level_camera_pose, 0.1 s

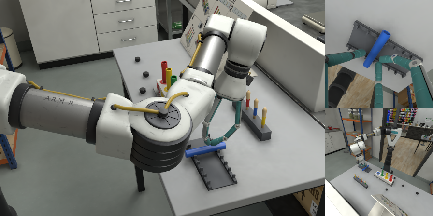R 90 614 741, -29 95 -8, 26 0 -97, 22, tips 0 -38 199, 6 3 200, -6 3 199. Base. Camera 679, -4 56 83, 100 6 0
R523654435471595492526500403022t500500500i500500500m500500500 B500500500

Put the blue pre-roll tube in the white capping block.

R523654435471595492525500403022i499501500
